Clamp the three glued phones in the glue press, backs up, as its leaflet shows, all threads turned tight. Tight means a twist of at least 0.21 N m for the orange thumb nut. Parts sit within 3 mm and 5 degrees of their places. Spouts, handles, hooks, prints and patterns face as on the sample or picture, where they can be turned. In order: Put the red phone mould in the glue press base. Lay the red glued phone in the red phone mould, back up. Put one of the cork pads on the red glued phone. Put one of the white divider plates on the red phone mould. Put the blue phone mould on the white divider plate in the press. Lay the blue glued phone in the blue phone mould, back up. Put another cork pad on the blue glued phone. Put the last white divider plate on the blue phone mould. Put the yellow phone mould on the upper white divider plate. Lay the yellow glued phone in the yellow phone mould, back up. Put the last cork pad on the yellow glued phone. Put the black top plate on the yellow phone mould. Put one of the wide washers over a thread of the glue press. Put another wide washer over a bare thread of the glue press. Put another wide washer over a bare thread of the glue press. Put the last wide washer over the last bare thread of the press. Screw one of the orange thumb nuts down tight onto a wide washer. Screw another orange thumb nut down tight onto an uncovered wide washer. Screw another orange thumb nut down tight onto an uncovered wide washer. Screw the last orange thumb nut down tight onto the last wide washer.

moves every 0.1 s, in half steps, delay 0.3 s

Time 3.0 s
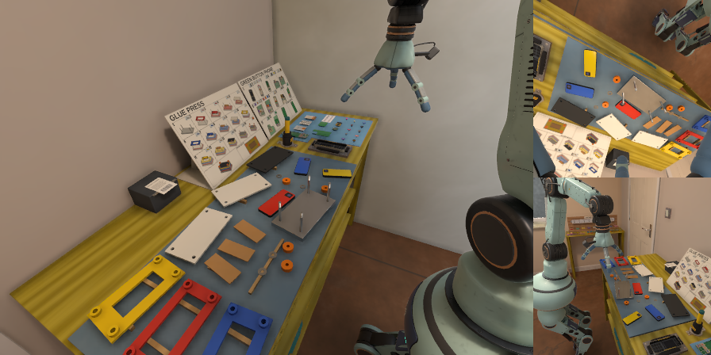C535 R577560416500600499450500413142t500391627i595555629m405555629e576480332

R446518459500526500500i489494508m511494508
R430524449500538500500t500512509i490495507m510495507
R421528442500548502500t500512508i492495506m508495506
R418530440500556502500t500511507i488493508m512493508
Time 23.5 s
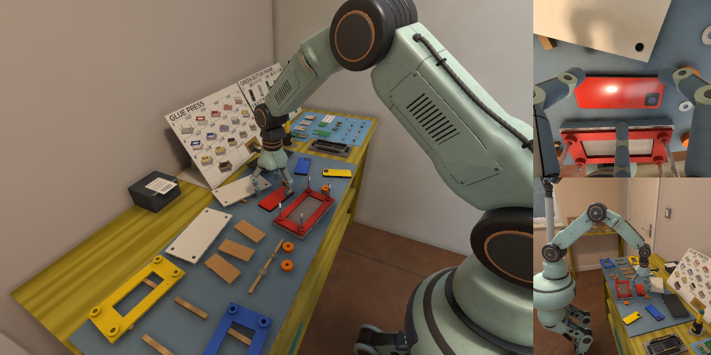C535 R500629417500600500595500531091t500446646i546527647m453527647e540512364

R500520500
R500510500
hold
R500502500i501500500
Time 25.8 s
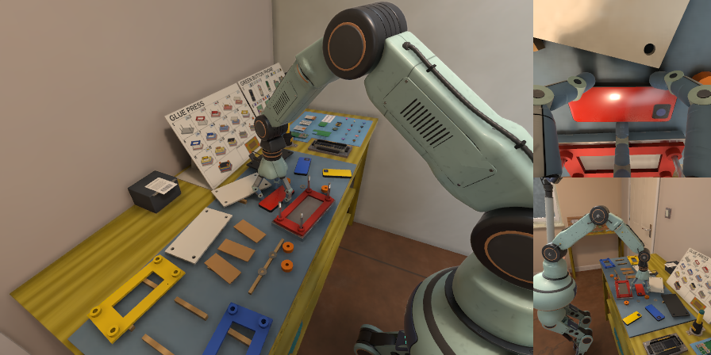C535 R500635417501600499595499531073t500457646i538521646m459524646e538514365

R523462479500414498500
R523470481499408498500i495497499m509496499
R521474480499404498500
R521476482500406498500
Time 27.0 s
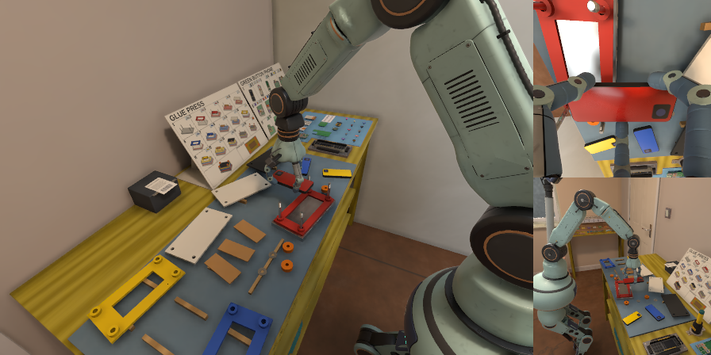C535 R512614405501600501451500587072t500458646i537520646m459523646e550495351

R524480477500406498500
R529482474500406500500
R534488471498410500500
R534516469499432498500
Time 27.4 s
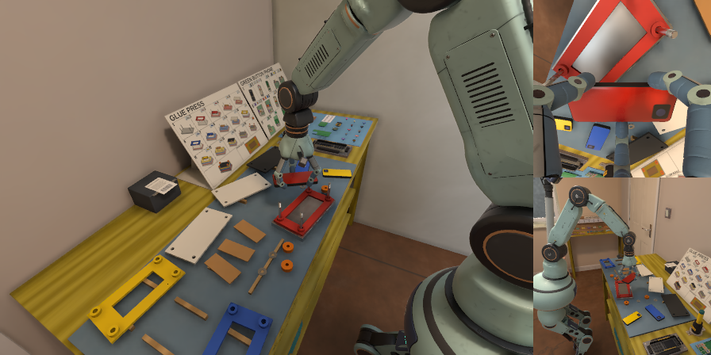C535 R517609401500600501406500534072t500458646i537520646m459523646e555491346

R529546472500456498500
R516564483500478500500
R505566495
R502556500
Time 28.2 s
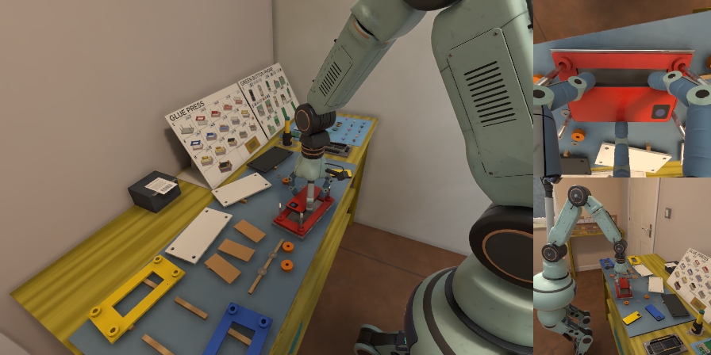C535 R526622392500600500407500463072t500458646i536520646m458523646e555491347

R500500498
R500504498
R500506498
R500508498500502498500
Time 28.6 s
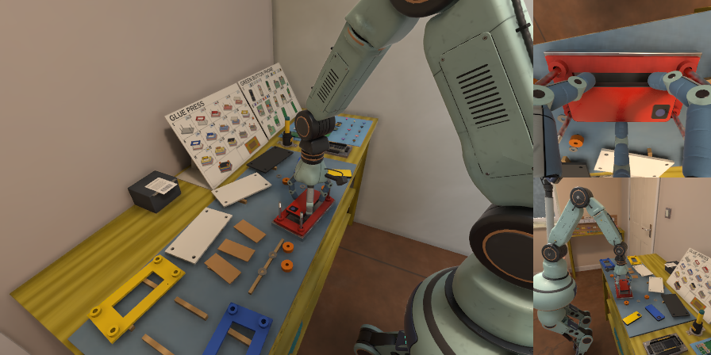C535 R526624392500600500407500463072t500458646i536520646m458523646e554492348

R500508498
R500508500
R500508500498500500500
R500508500
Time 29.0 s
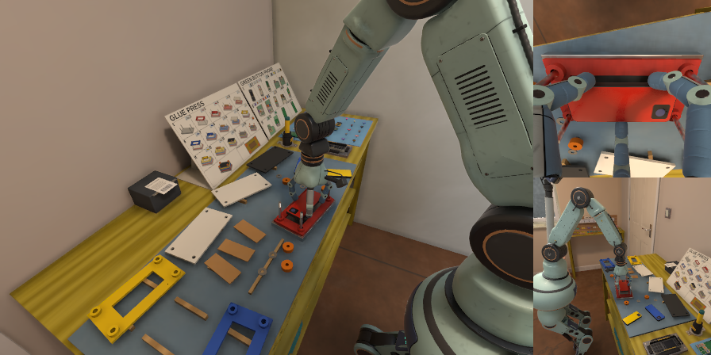C535 R526626392501600500407501464072t500458646i536520646m458523646e553493349

R500508500
R500506500
R500506498
R500506500i495502499
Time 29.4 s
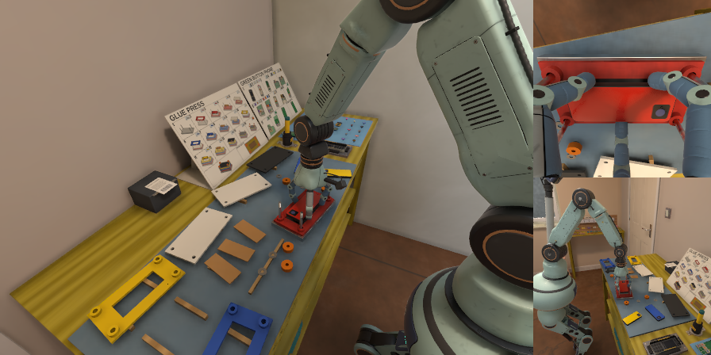C535 R526628392501600499407501464072t500458646i536520646m458523646e552494350

R500504500
R500502500i496498499m509496499
hold
hold
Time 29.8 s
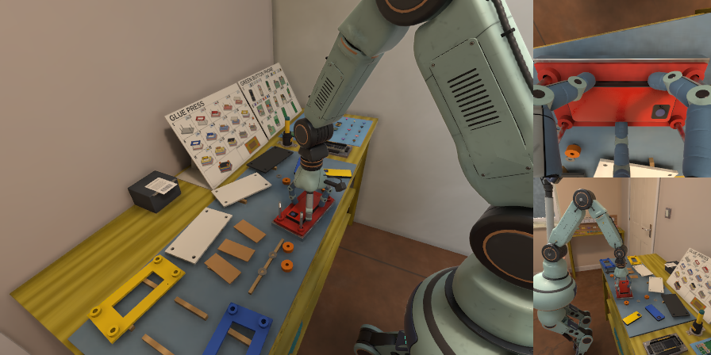C535 R526629392501600499407501464072t500458646i536521646m458523646e551495351

Rt500502500i497499500m507497500
Rt500501500i499500500m502499500
Rt500499500i501501500m499500500
Rt500497500i502502500m497501500
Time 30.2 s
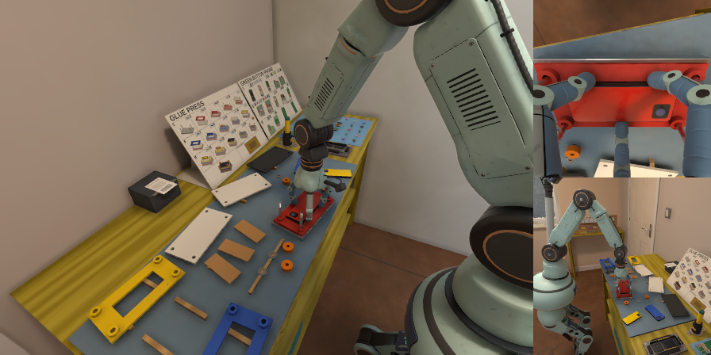C535 R526630392501600500407501464072t500457647i537519646m459524647e551495351

Rt500495500i504504500m495502500
Rt500492500i507506500m494503500
Rt500494500m497502500
Ri503503500m501500500
Rm503499500
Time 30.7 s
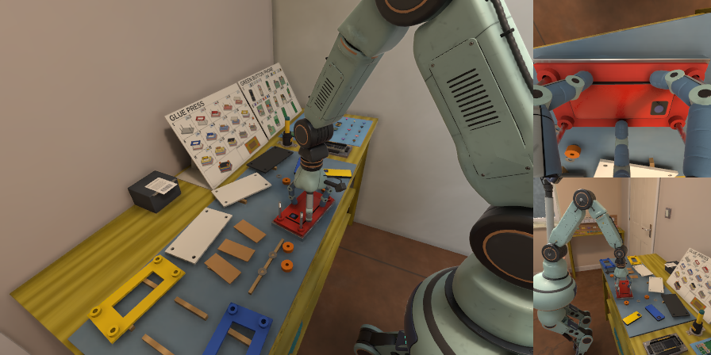C535 R526629392501600499407501464082t500452647i541523646m454526647e551495351

hold
hold
R500476500t500505500i495497501m504498500
R498448500m504498500
R493424496t500505500m504498500
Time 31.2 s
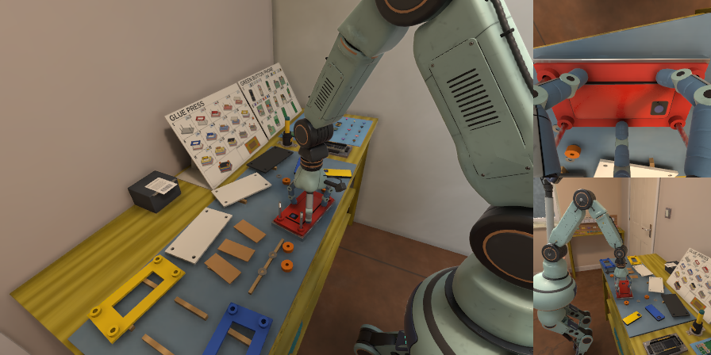C535 R526629392501600499407501464086t500449647i544526646m455526647e551495351

R483414492t500505500i496498500m504498500
R455426483500490500500m504498500
R426448474500480500500i496497499m504498499
R407472468500474500500t500505499i492495499m507496499
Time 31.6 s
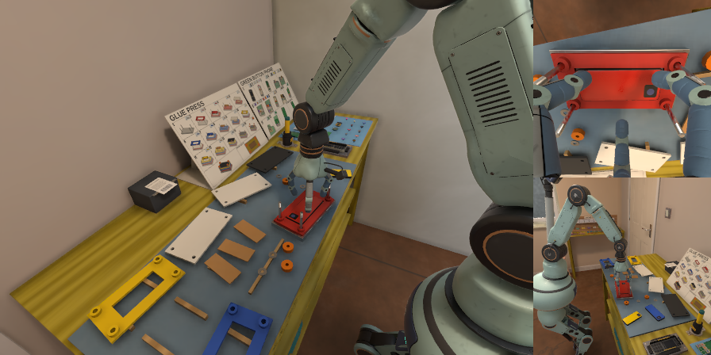C535 R525617391501600500407501464077t500454647i539523647m459524647e555490345

R401494465500470500500t500501500i500499500m501499500
R401508465500466502500i502501500
R401518465500466502500
R407530466500470502500t500499500
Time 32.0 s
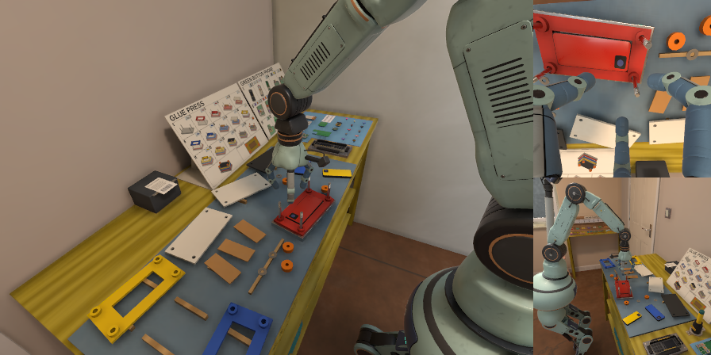C535 R508607386501600500413501450065t500459646i534519646m464520646e555488339

R417540470500474502500
R436548477500482502500
R457554484500490502500
R477548493
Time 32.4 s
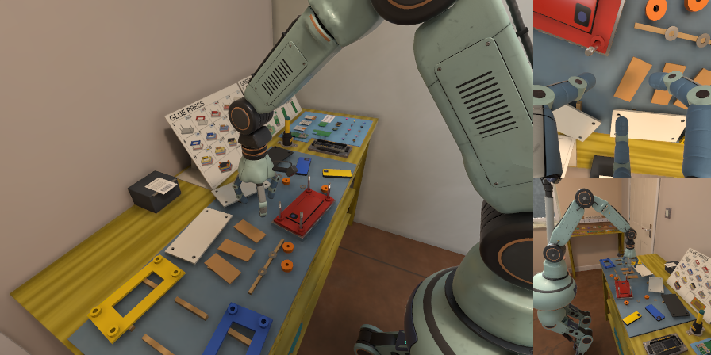C535 R488612378501600501427501431069t500458647i537521646m463521646e544494340

R492538498
R498520500
R500508500
hold
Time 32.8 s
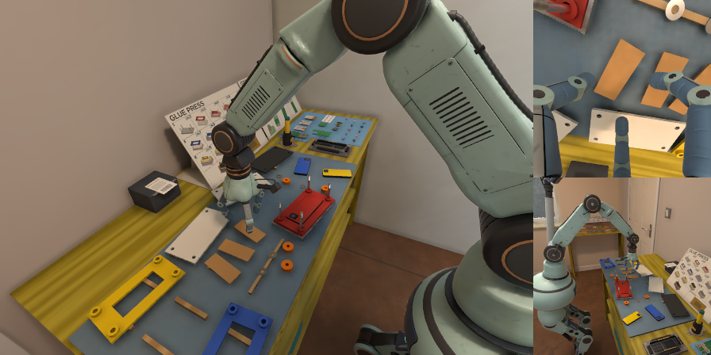C535 R479623376501600500432501426069t500458646i537521646m463521646e534502342

hold
R502514500
R502530500500498500500
R502538500
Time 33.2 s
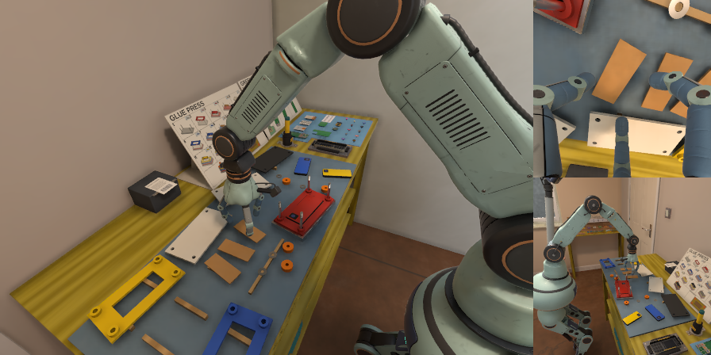C535 R479625376500600500432500426069t500458646i537521646m463521646e533503343

R502538500500498500500
R502534500
R500526500
R500514500
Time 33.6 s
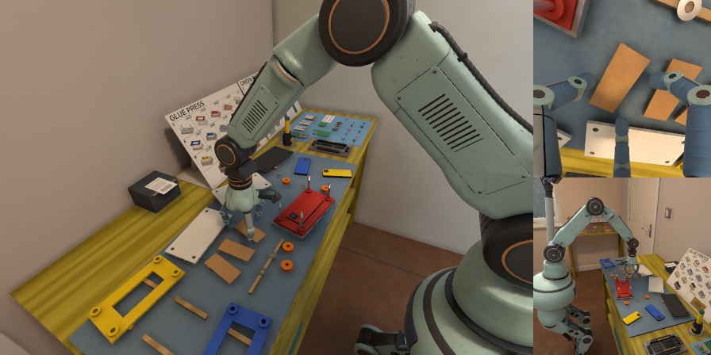C535 R480632376500600500433500426069t500458646i537521646m463521646e530506345

hold
hold
hold
Rt500512500i490494500m510494500
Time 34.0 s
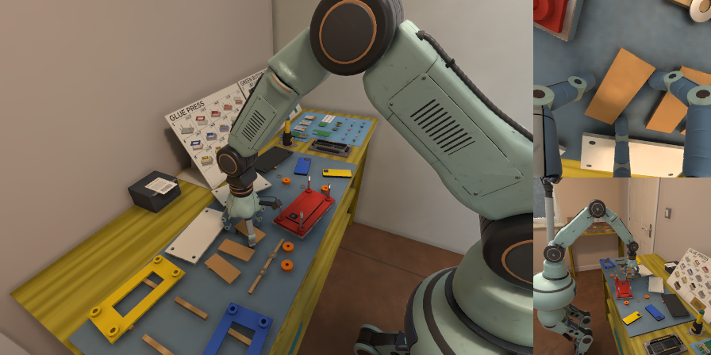C535 R480635376500600500433500425069t500458646i537521646m463521646e529508346

hold
R500498500t500511500i490494500m510494500
Rt500501499i498499499m502499499
R500500500i500498499m500499499
Ri502498499m498498499
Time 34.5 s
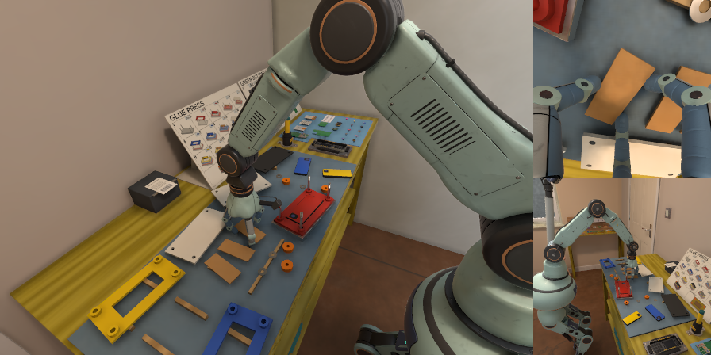C535 R480635376500600500433500425054t500465647i530518647m470518647e529508346

Rt500507499i499496500m502496500
Rm502496500
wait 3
R500482500
R500460500
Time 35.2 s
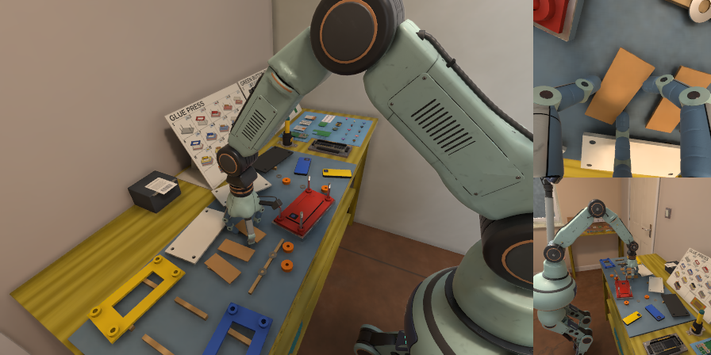C535 R480635376500600500433500425052t500465647i529517647m472517647e529508345

R502436500
R507420504500504500500
R528416513500522500500
R550422524498544500500
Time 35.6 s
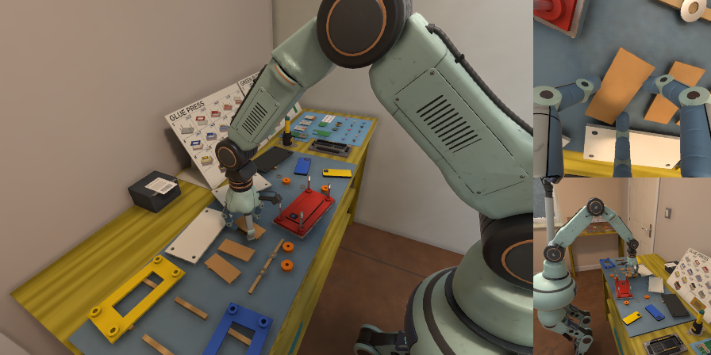C535 R480629376500600500433500425052t500465647i529517647m472517647e531506344

R564440533498566500500
R574462536500584500500
R574478536500590500500
R572486535498592500500
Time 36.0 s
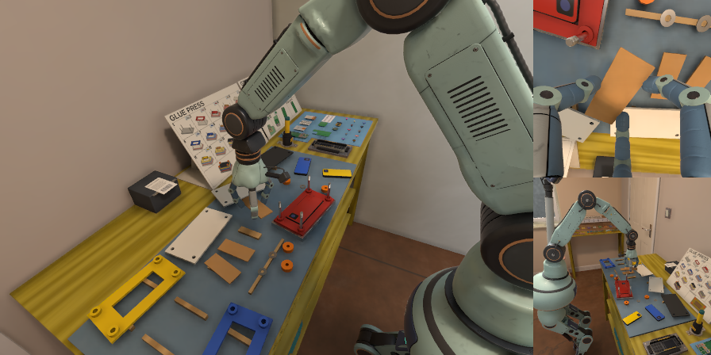C535 R487612379500600500418500443052t500465647i529517647m472517647e541496341

R573496538498590500500
R575504538500588500500
R577518539500584498500
R574532536500570498500
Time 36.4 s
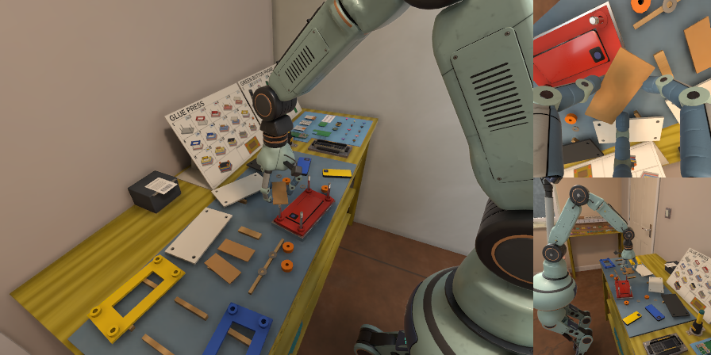C535 R504608387499600500400499508052t500465647i529517647m472517647e551490340

R551548526500542500500
R526558512
R509554504
R501538502
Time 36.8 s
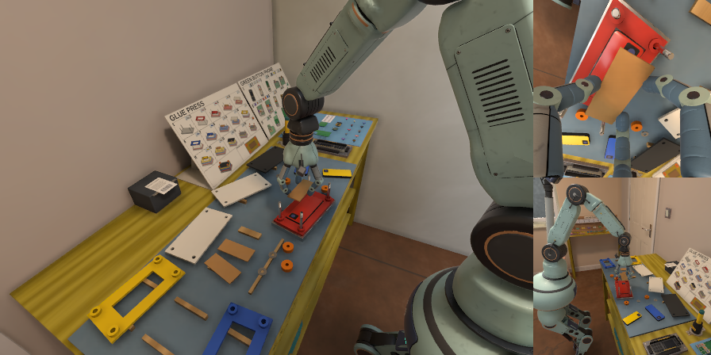C535 R520613395499600500420500560052t500465647i529517647m472517647e556489343

R500520500
hold
hold
hold
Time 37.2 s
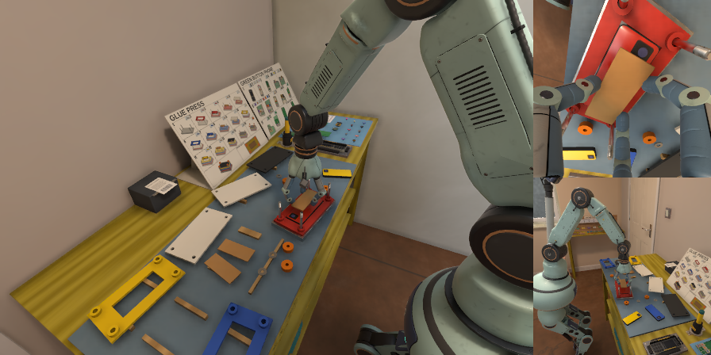C535 R522623396500600500422500562052t500465647i529517647m472517647e552493349

R500502500
R500506502500502498500
R500510502
R498510501
R498510501498500500500
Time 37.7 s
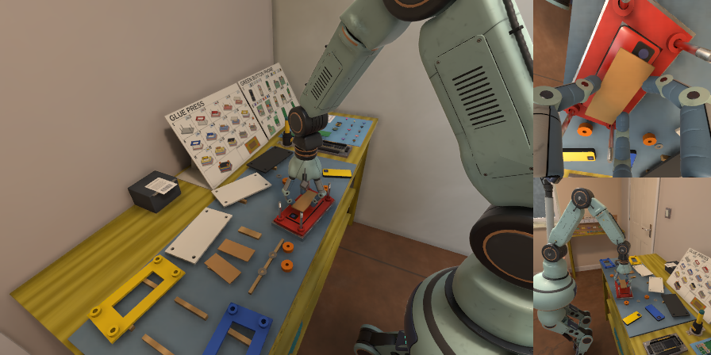C535 R522624396500600500422500562052t500465647i529517647m472517647e552494350

R500510500499500498500
R500510500
R500510500
R500510500
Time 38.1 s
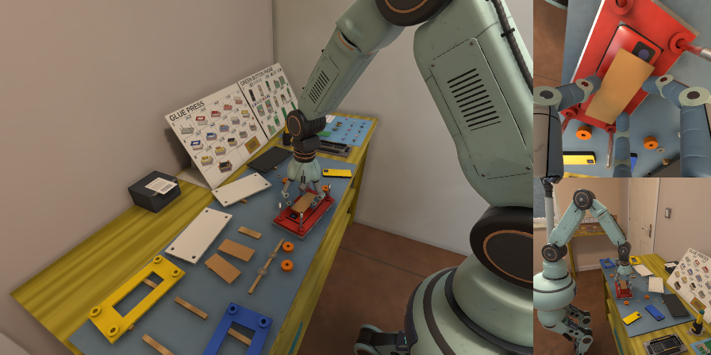C535 R521626396501600499422501563052t500465647i529517647m472517647e551495351

R500508500
R500504500
R500504500
R500504500
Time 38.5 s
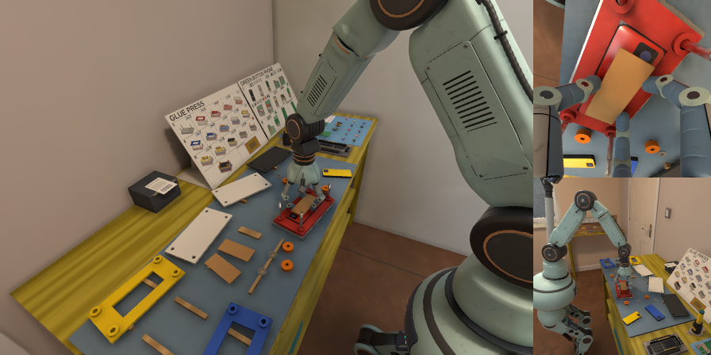C535 R521628396501600500422501563052t500465647i529517647m472517647e550496352

hold
hold
Rt500504499m500497500
Rt500501500i500499500m500499500
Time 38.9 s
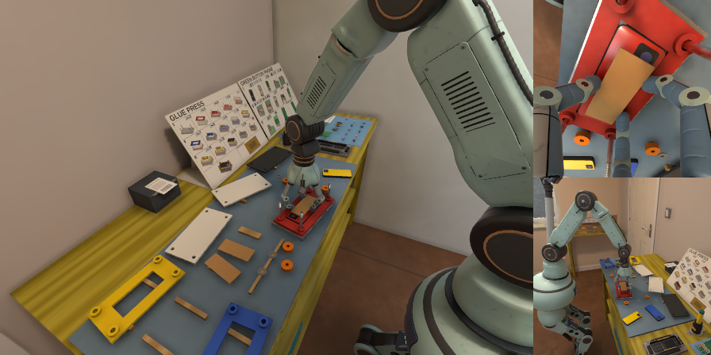C535 R521628396501600500422501563052t500465647i529517647m471517647e550497353

Rt500499500i501501500m499501500
Rt500497500i503502500m497502500
Rt500495500i505503500m495503500
Ri505502500m495502500
Rt500498500
hold
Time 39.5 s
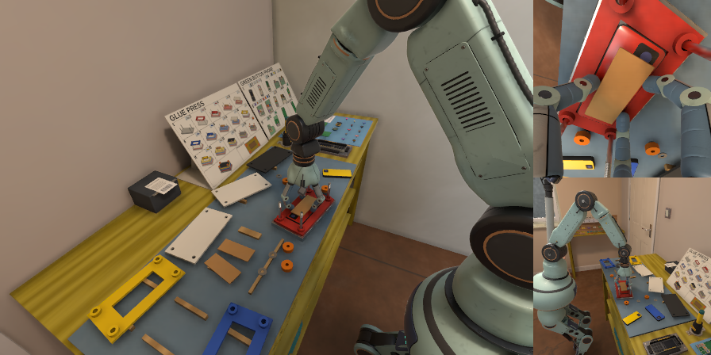C535 R521628396501600500422501563056t500462647i530518647m470519647e550497353

hold
hold
R500476500t500489500i510506500m490505500
R493454504t500478500i520512500m480511500
R467454519500490500500t500466499i529517500m471516500
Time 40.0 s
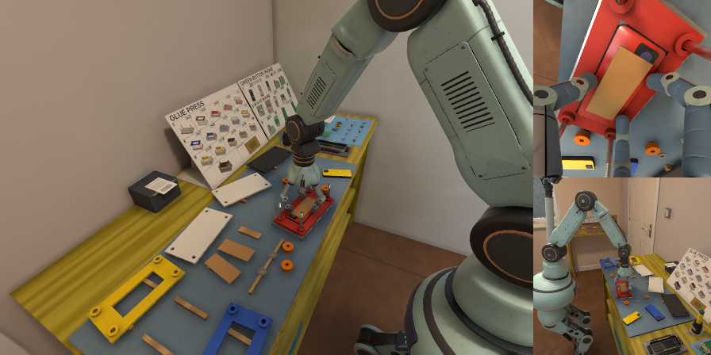C535 R521628396501600500422501563064t500459647i534520647m466520647e550497353

R436466534500478500500t500470499i528516499m471516499
R418478544500466500500t500481499i520511498m480511498
R412486549500458502500t500491499
R412494551500452502500t500495499m497502499
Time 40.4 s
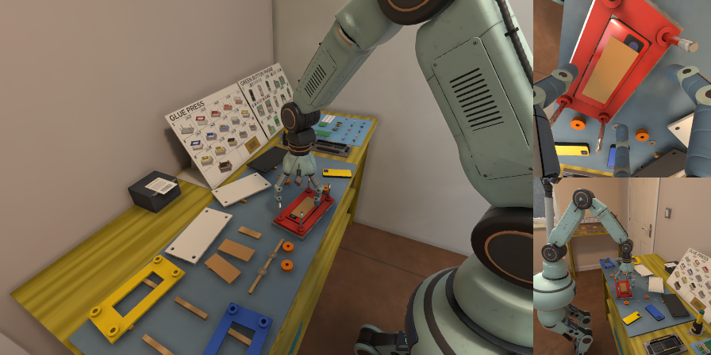C535 R517620399501600500419501558117t500432648i557533648m443533648e551495350

R412496551501450502500i501501500
R412498549501452502500t500499500
R417500546501456502500t500501500
R429502541501464502500
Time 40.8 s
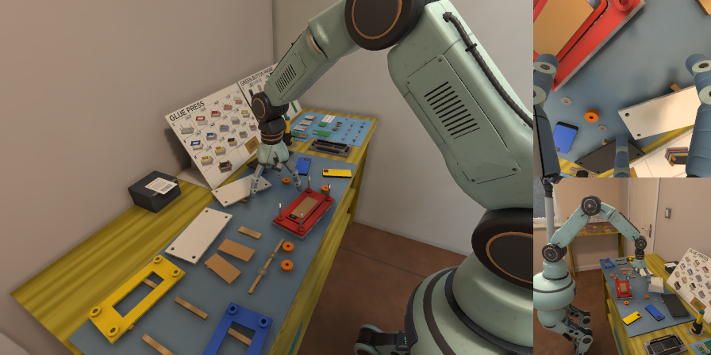C535 R498618410501600499404501529142t500417646i571541646m429541646e543503356

R441504533501474502500
R453508526502484500500
R467510519500492500500
R486508509
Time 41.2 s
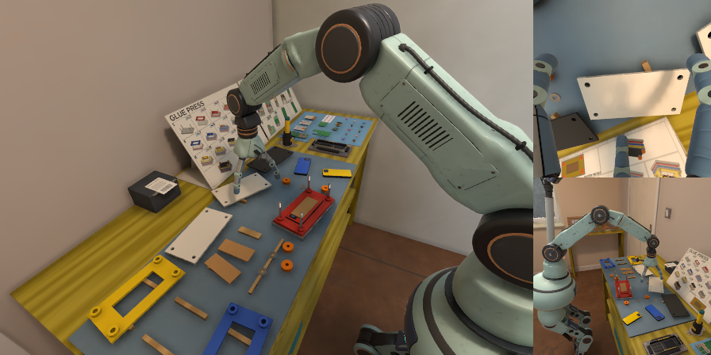C535 R481618420500600500400500499142t500417646i572542646m429541646e535515362

R497504503
hold
hold
R500514500
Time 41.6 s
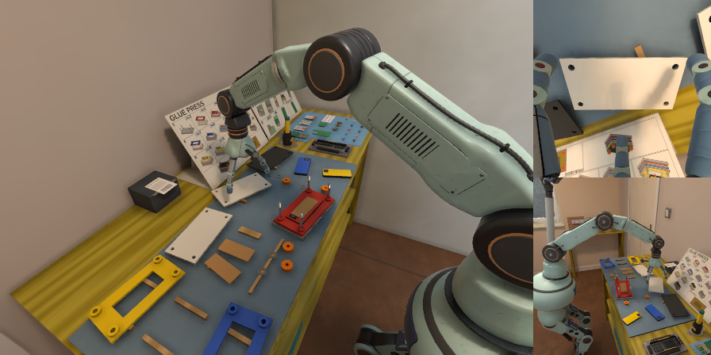C535 R475619423501600500400501494142t500417646i572542646m429541646e530523366

R498528500
R498538500500498500500
R498540500
R498540500
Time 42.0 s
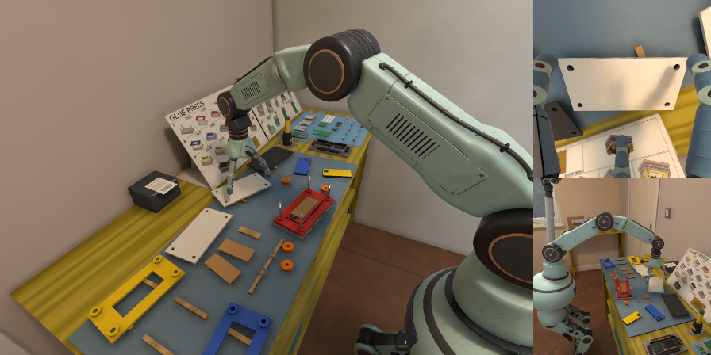C535 R475621423500600500400500494142t500417646i572542646m429541646e530524366

R500540500
R500530500
R500522498
R500512498
